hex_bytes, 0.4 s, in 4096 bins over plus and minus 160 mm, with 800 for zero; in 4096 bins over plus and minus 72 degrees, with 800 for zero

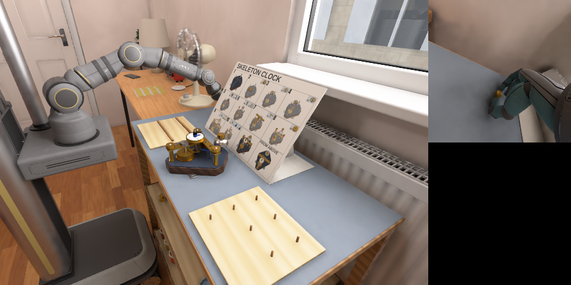R 74 429 993, 0 100 0, 100 0 -3, 11, tips 14 23 90, 14 56 92, 5 37 62. Base. Camera 428, 0 50 87, 100 -1 0

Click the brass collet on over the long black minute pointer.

7F7803800800800800F498008008008007C07FD800800800800800800
